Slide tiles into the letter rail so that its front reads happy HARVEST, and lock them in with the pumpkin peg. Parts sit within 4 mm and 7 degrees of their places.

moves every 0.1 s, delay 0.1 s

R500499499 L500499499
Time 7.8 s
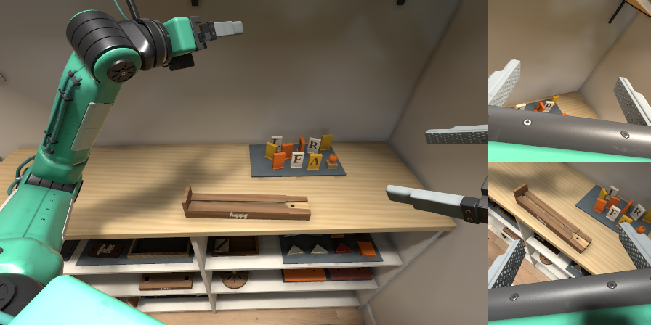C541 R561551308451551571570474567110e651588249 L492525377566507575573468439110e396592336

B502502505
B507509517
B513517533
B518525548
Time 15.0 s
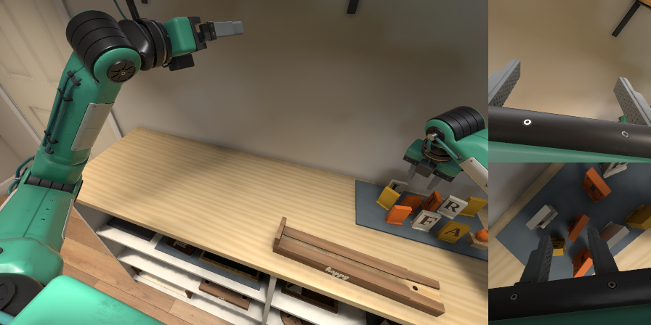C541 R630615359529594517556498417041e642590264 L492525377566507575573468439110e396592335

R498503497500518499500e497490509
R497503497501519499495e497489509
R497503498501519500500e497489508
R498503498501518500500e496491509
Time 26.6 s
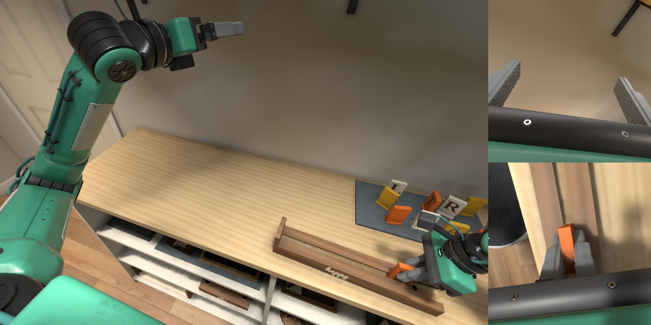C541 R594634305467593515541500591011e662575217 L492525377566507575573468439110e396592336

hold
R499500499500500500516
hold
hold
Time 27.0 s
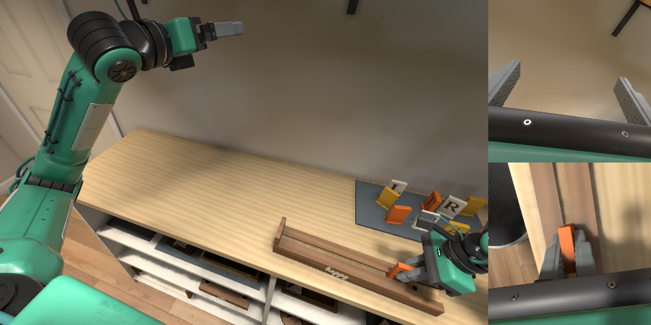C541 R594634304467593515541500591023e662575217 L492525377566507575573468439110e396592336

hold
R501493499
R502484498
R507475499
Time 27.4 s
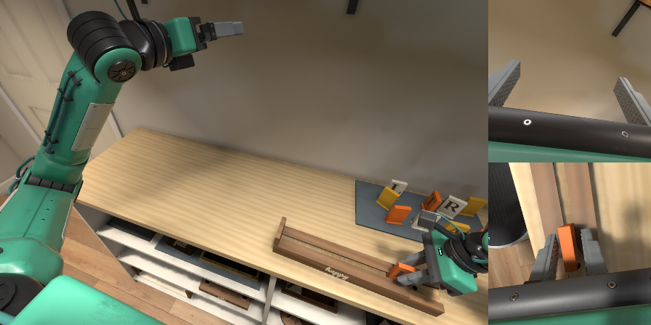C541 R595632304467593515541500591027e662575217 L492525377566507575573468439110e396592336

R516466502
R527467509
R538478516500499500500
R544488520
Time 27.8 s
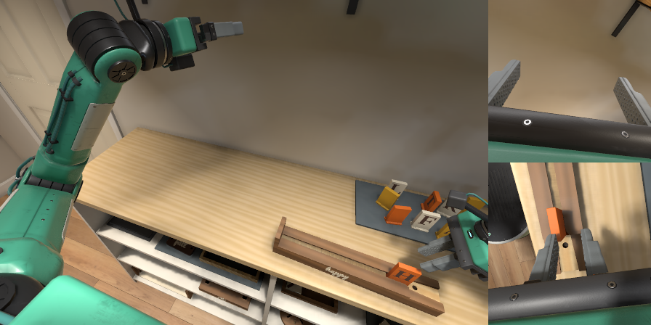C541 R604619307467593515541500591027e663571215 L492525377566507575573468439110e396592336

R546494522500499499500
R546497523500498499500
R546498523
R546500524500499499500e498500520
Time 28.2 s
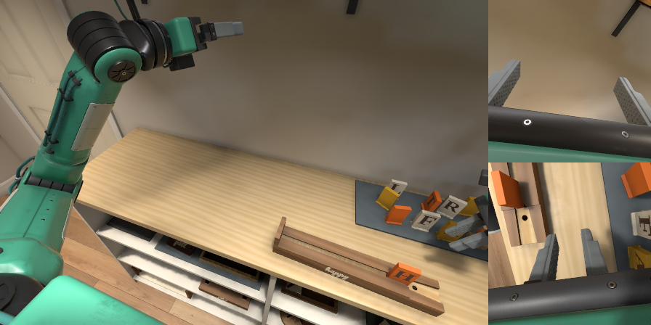C541 R625617317466593514539500592027e662570217 L492525377566507575573468439110e396592336

R545502524500499498500e497500524
R544504524500499498500e496502526
R541507523e495503526
R531510519500499499500e495504525
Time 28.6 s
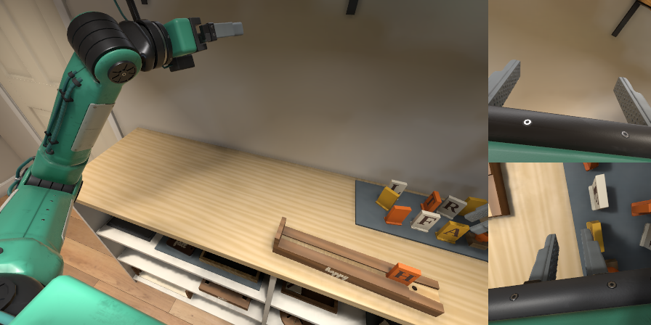C541 R645619328467594513537500593027e661571226 L492526377566507575573468439110e395593335

R516513512e496504517
R505511506
hold
hold
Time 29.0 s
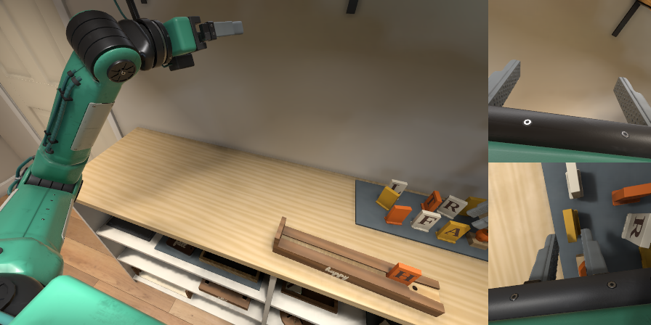C541 R652623333467594512536500593027e660572232 L492525377566507575573468439110e395592335

hold
hold
R498508500
R496516501500498499500
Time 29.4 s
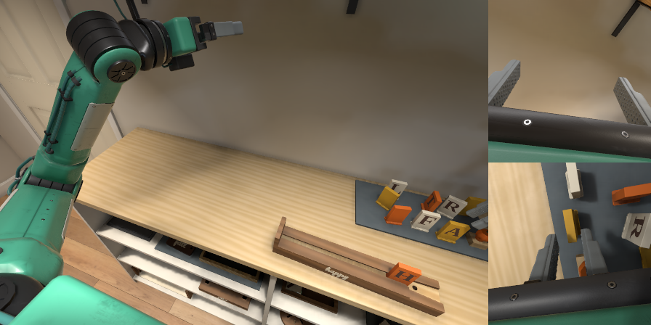C541 R652623333468594513537500593027e660572232 L492525377566507575573468439110e395592335

R494520502
R493520502
R493518501
R494514501
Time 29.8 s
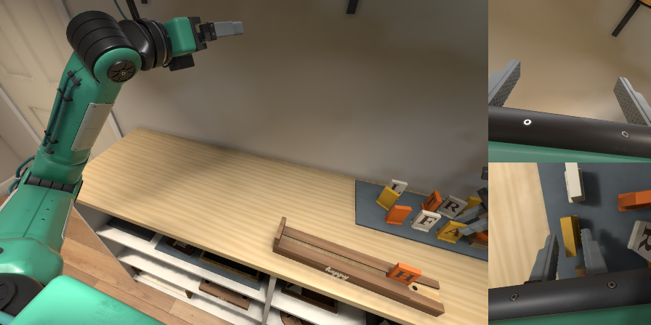C541 R649633334468594512535500594027e659575234 L492525377566507575573468439110e396592335

R495511500
R497508500
R498504500
hold
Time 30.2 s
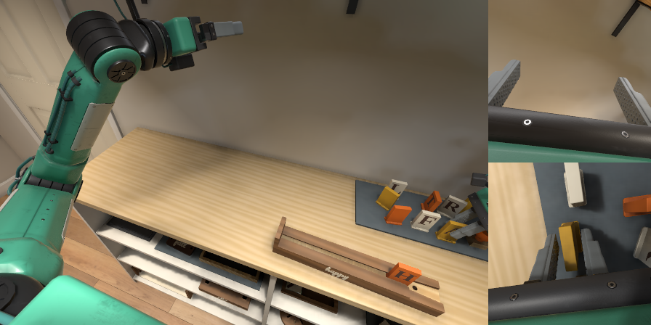C541 R648637334468594512535500594027e659577235 L492525377566507575573468439110e396592335

hold
R499498499500500500473
hold
hold
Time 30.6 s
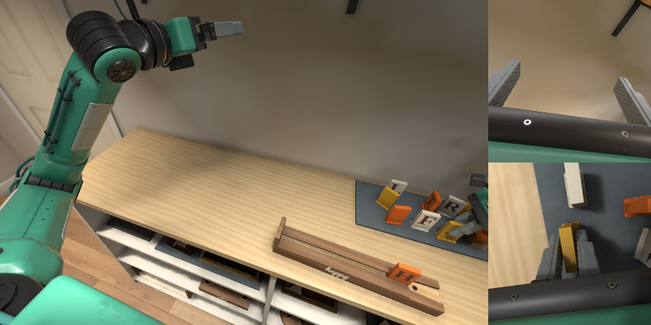C541 R648638334468594512535500594011e659577235 L492525377566507575573468439110e396592335

hold
hold
hold
R500489499
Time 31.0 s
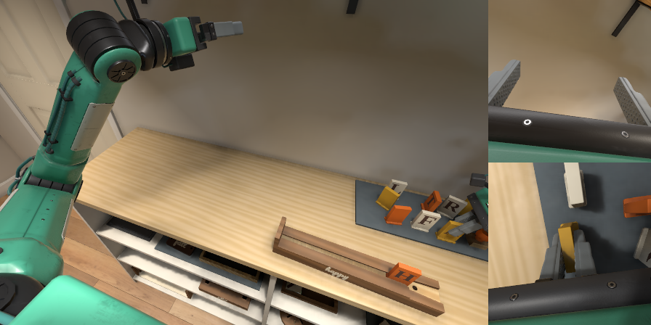C541 R648638334468594512535500594011e659577235 L492525377566507575573468439110e395592335

R500477499
R499463499
R496455495
R486459483
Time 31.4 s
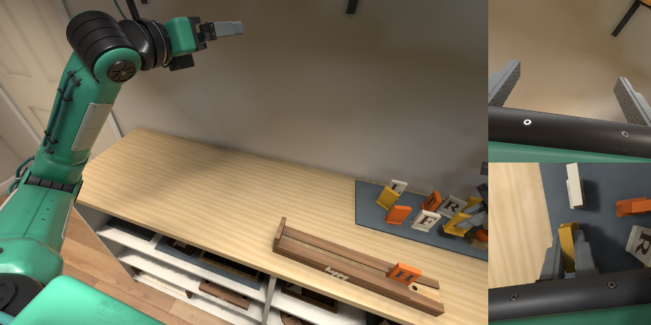C541 R647626334468594512535500594011e659574234 L492525377566507575573468439110e395592335

R475469470
R470479462500501501500
R467488459500502501500e505493467
R465494459500502501500e504492466
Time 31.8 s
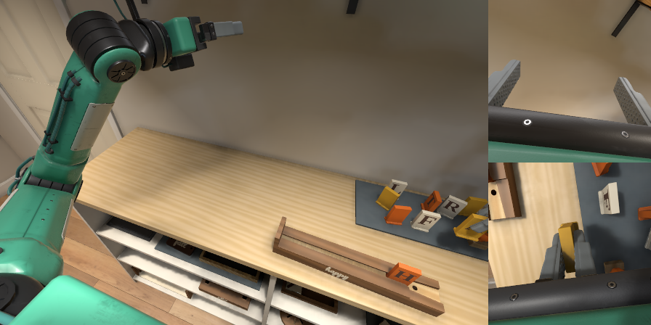C541 R637614321469594513536499593011e662569223 L492525377566507575572468439110e396592335

R464497458
R465500458499502501500
R465501458
R465505458500501501500
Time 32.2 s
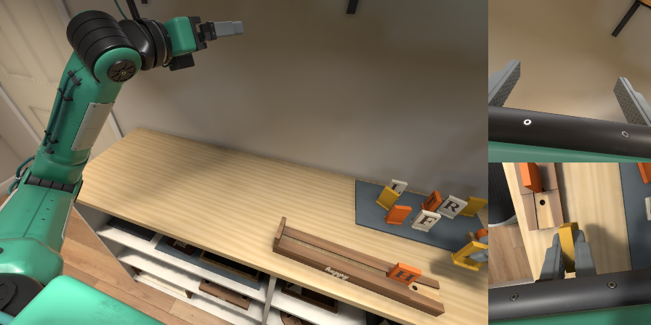C541 R621613303469594514539499592011e663566207 L492525377566507575573468439110e396592336

R465509459500502500500
R469516462
R474522468
R484522481
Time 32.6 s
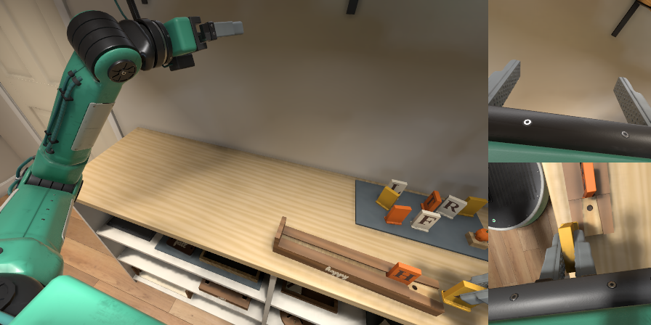C541 R607619287469594514541499591011e662565195 L492525377566507575572468439110e396592336

R493518492
R498511497
hold
R500499499500501500500
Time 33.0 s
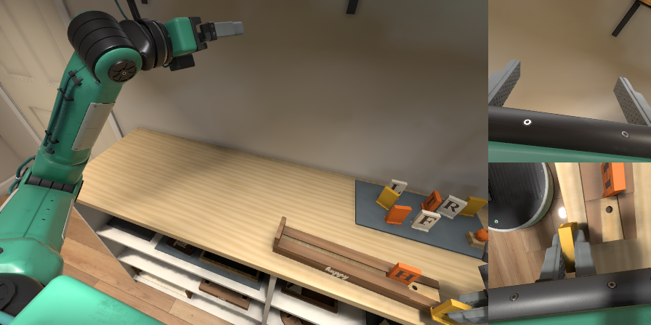C541 R604626283469594514541500591011e661566192 L492525377566507575573468439110e396592336

hold
hold
R504499508
R509500516
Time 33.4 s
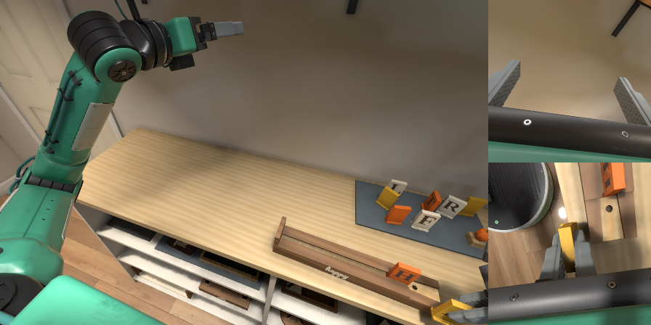C541 R605625284469594514542500591011e661566192 L492525377566507575573468439110e396592336

R512500520
R512501521501500500500
R510502518
R508503514e501502514
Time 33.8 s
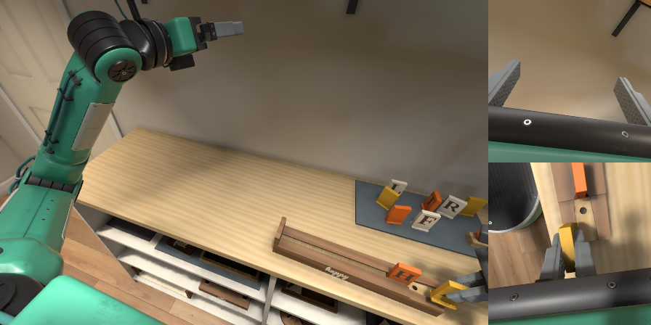C541 R609626292469594514541500591011e662568198 L492525377566507575573468439110e396592336

R504505510e501500512
R501508506
R499509502
R498508500
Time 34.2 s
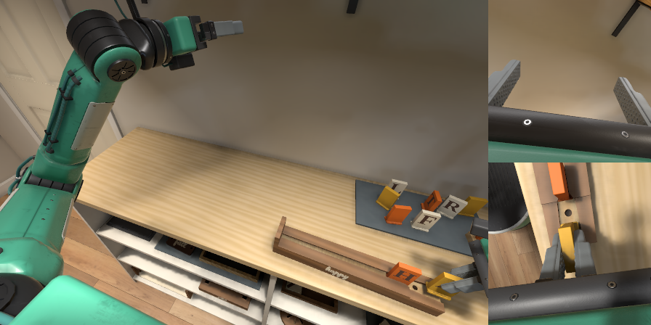C541 R612629297469594515541499591011e662568202 L492525377566507575573468439110e396592336

R498507499
R499505500
R499502500
hold
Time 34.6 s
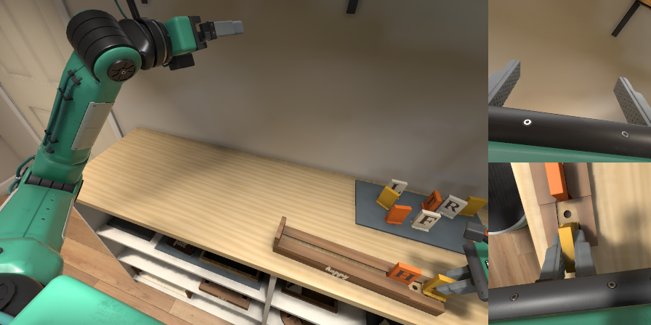C541 R611632297469594515541499591011e662570203 L492525377566507575573468439110e396592336

hold
hold
R500500499
R500501499
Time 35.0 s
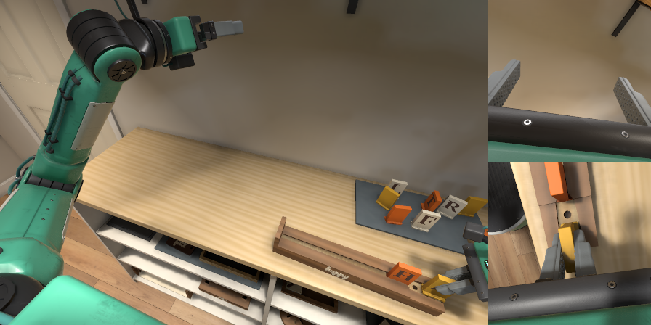C541 R611632297469594515541499591011e662570203 L492525377566507575573468439110e396592336

R499501499
R499502499
R499502499
R499499499
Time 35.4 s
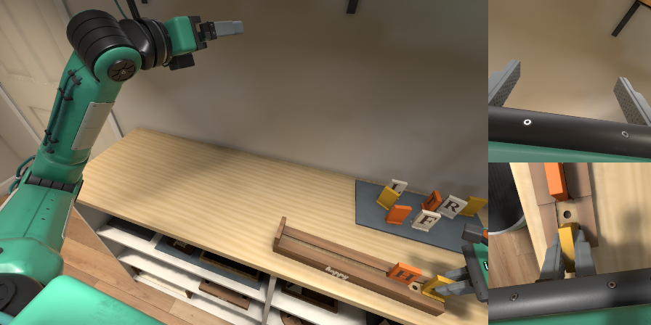C541 R611633297469594515541499591011e662570203 L492525377566507575573468439110e396592336

hold
hold
hold
hold
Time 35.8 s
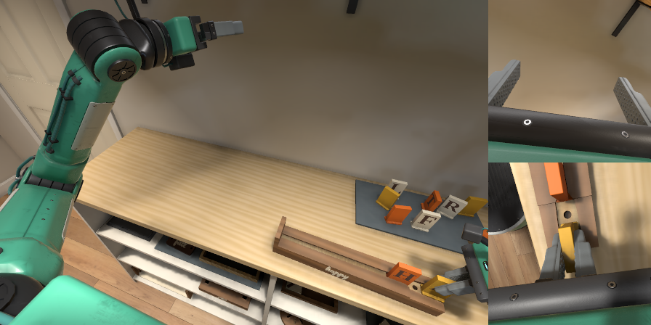C541 R611633297469594515541499591011e662570203 L492525377566507575573468439110e396592336

hold
R496499501
R491500503
R489500504
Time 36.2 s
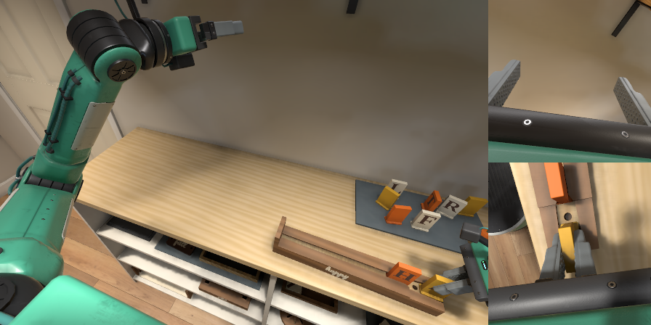C541 R610633298469594515542499591011e662570203 L492525377566507575573468439110e396592336

R488500504
R487500505
R487500505
R486500505
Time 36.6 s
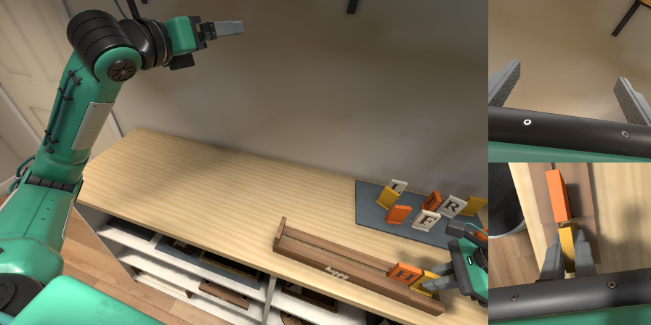C541 R605633300469594515542499591011e663571208 L492525377566507575573468439110e396592336

R485500505
R485500506
R485500505
R487500504
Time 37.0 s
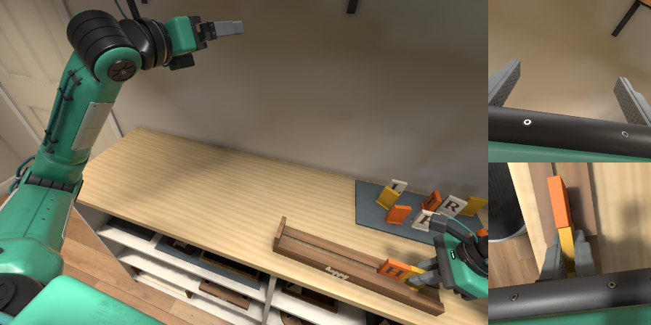C541 R599633303469594515541499591011e662573213 L492525377566507575573468439110e396592336

R490500504
R492500503
R494500502
R496500501
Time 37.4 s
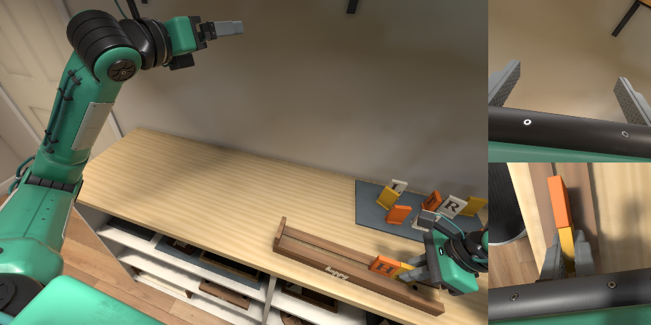C541 R595633304469594515541499591011e662575218 L492525377566507575573468439110e396592336

hold
hold
hold
R500500499500500500516
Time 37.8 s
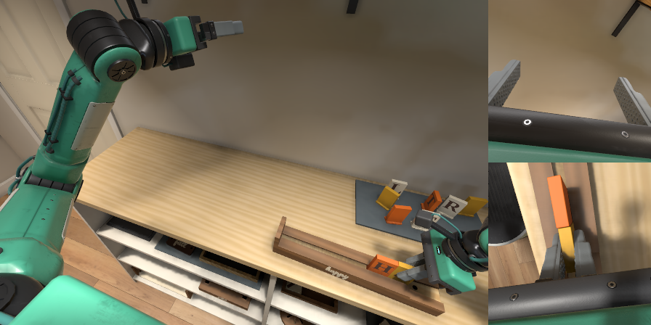C541 R594633305469594515541499591011e662575218 L492525377566507575573468439110e396592336

hold
hold
hold
hold
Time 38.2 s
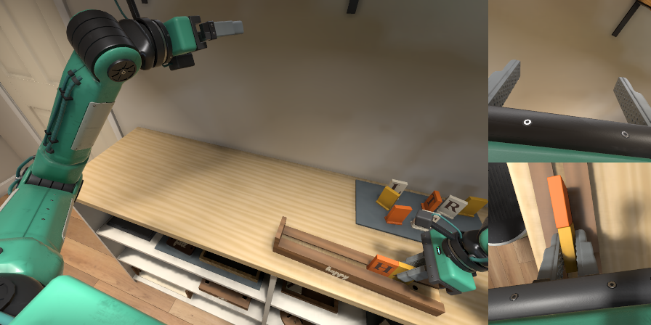C541 R595633305469594514541500591025e662575218 L492525377566507575573468439110e396592336

hold
R500494499
R501485498
R507475500
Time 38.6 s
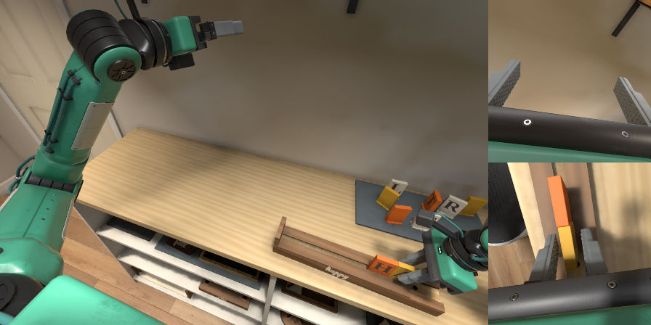C541 R595631305469594515541500591027e662575218 L492525377566507575573468439110e396592336

R515467504
R525470511500501500500
R535479520500503501500e501492501
R541488525500505501500e500495505
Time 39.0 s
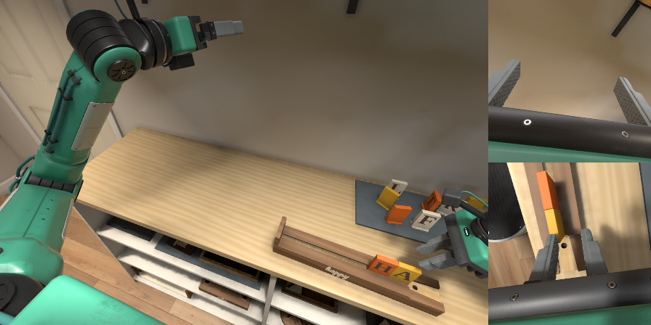C541 R604619308469594515543500590027e663571217 L492525377566507575573468439110e396592336

R543493527500506500500e500496508
R543496528500506500500
R542497528500507500500
R542498529501507500500
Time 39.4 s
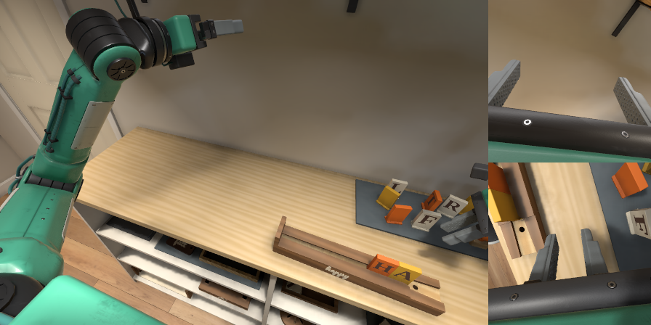C541 R623616320469593517551501586027e662568219 L492525377566507575573468439110e396592336

R542499529501507500500
R542500528501507499500
R542500529501507499500
R542501529500507500500
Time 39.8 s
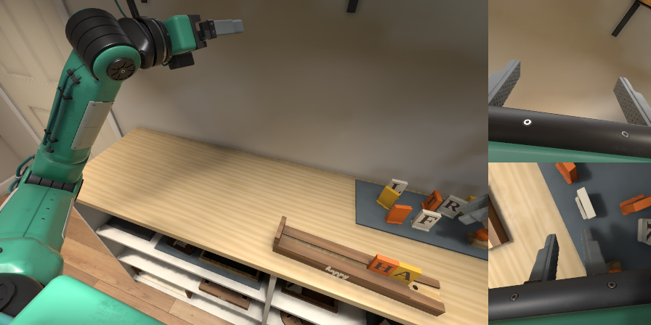C541 R642616333471593521559500580027e661569227 L492525377566507575573468439110e396592336

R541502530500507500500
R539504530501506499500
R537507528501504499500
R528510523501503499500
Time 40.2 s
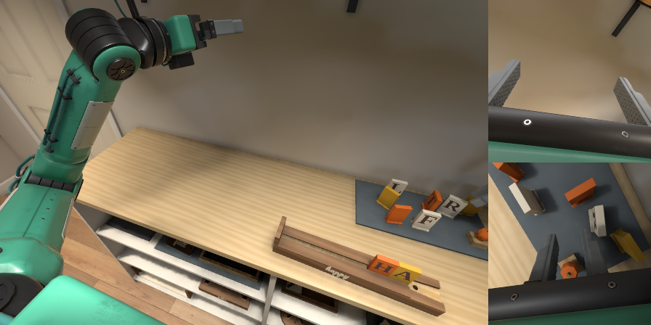C541 R660618346472593524566501575027e658570239 L492525377566507575573468439110e396592336

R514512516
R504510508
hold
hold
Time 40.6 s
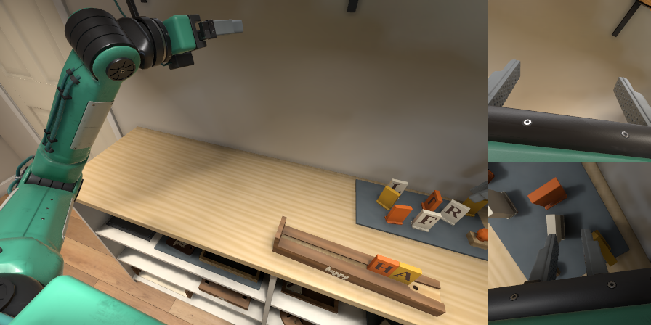C541 R667622352473593525568500573027e655572248 L492525377566507575573468439110e396592336

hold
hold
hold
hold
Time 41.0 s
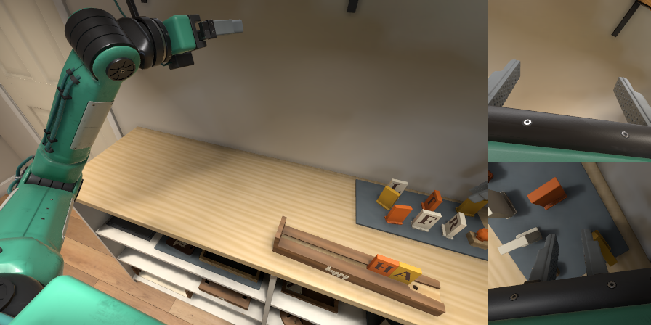C541 R667622352473593525568500573027e655572248 L492524377566507575573468439110e396592336

hold
hold
R496499494500503500500
R492499488500506500500
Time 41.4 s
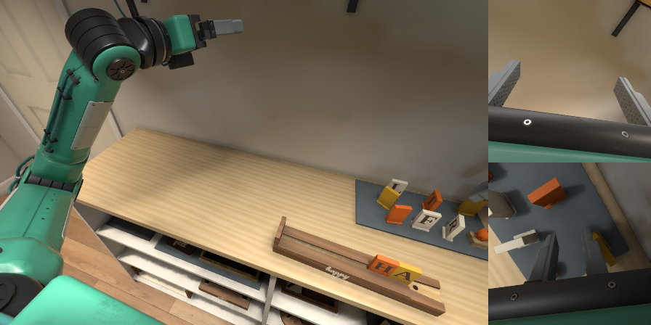C541 R666622352473593525568500573027e655572248 L492525377566507575573468439110e396592336

R489499483499511500500e508498478
R488499482499515499500e509494476
R487498481500517499500e509495474
R487499481500517500500e507498476
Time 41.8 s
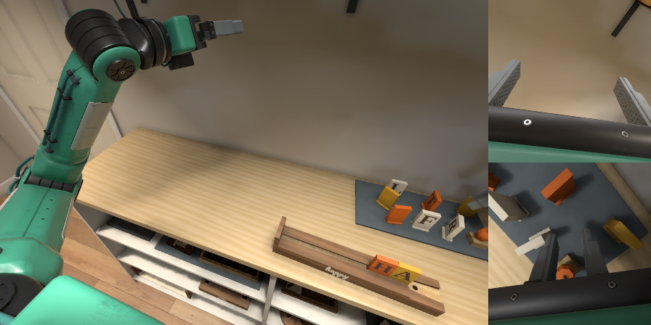C541 R662622345479594529581500559027e658571238 L492524377566507575573468439110e396592336

R487499481499516500500e505498478
R488499481499515500500e504499481
R489500483500510500500e503500484
R490499486500505500500
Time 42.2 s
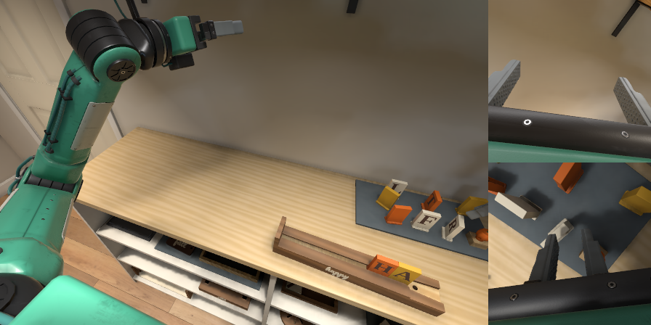C541 R656623337487594532592500538027e661570227 L492525377566507575573468439110e396592336

R493499492
hold
R500499499500500500500
R500499499
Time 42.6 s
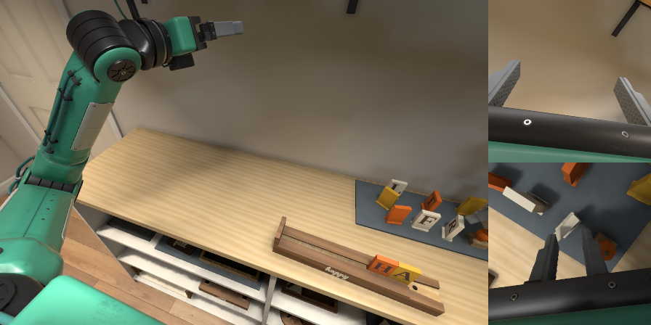C541 R654623335488594532593500536027e662570223 L492525377566507575573468439110e396592336

R499499499500501500500
R498499499500504500500
R497499498500507500500
R497498498500512500500
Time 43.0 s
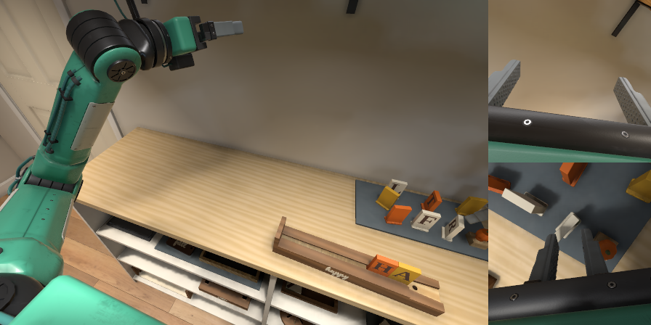C541 R654623335489594533595500531027e662570223 L492525377566507575573468439110e396592336

R498498499500516500500
R498498499500518500500
R498499499500518499500
R498499499500519499500
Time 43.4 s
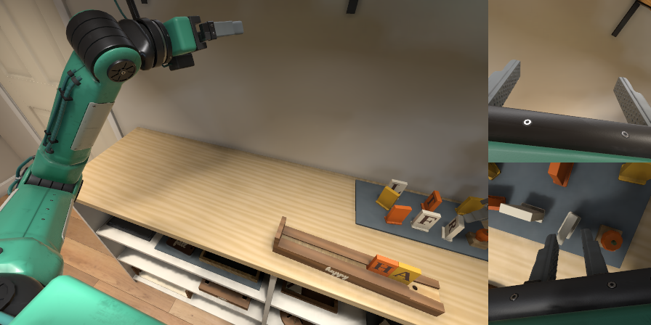C541 R653623334497594534600500507027e662569222 L492525377566507575573468439110e396592336

R497498498500519500500
R498498498500519500500
R498498498500518500500
R498498498500518500500
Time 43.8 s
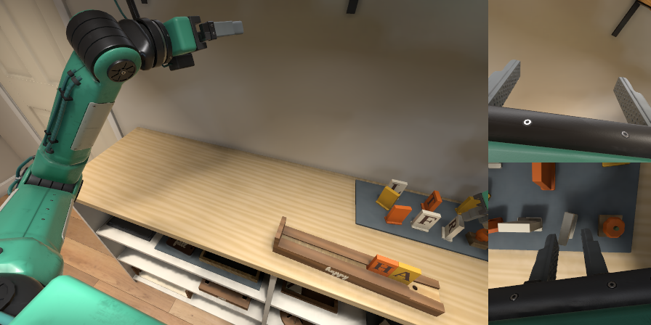C541 R653623334507594534598500478027e662569223 L492525377566507575573468439110e396592336

R497499498500519499500
R497499498501518499500
R497499498500516500500e499498508
R495499498500512500500
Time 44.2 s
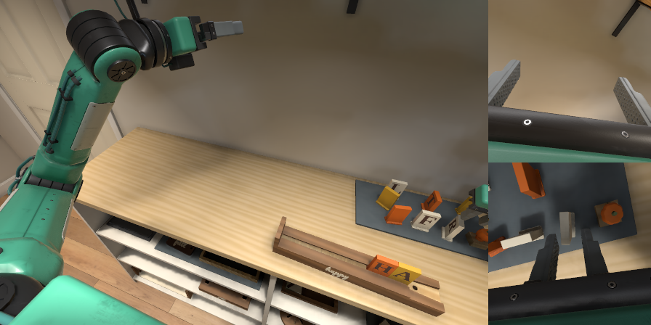C541 R652622333517594531588500452027e662570224 L492525377566507575573468439110e396592336

R494498498500507500500
R496499498500503500500
R498499498
hold
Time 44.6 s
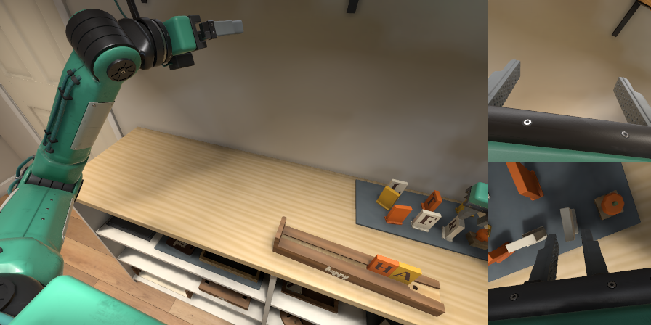C541 R650622333519594529583500444027e661569226 L492525377566507575573468439110e396592336

hold
R500508502
R500516505
R502521506
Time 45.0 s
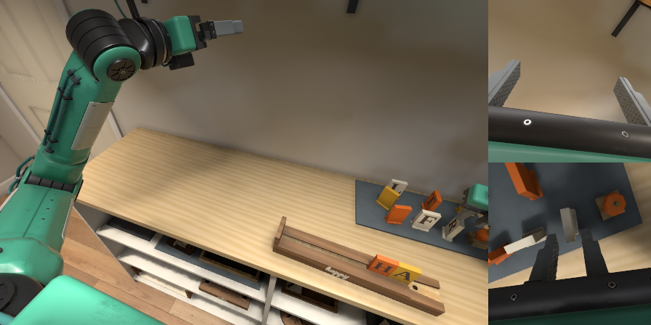C541 R650625334519594529583500444027e661569227 L492525377566507575573468439110e396592336

R503521506
R503518505
R503514504
R502511503
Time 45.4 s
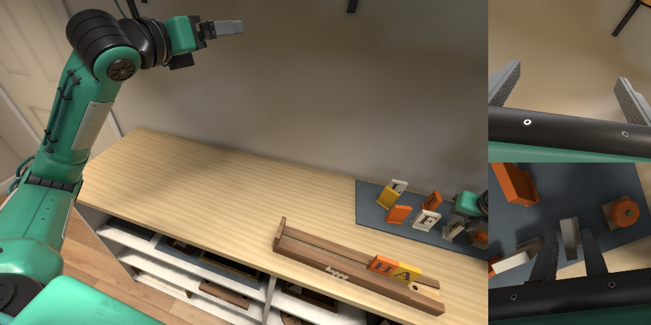C541 R652634337519594529583500444027e660573229 L492525377566507575573468439110e396592336

R501509502
R500504501
hold
R500499499
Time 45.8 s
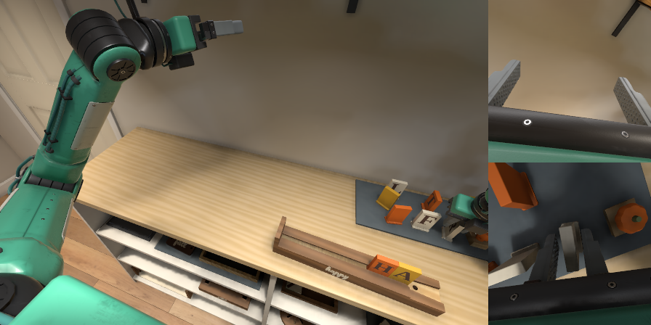C541 R652637338519594529583500444027e660575230 L492525377566507575573468439110e396592336

R500499499500500500473
hold
hold
hold
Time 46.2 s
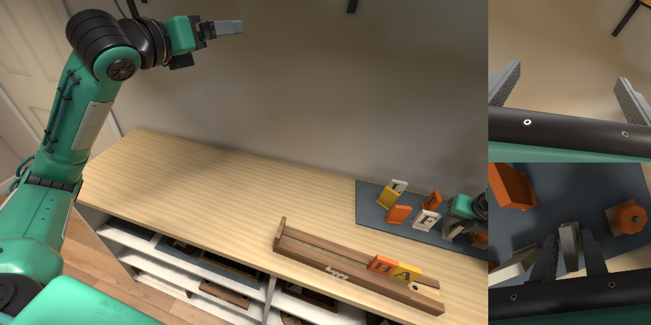C541 R652637338519594529583500444027e660575231 L492525377566507575573468439110e396592336

hold
hold
hold
hold
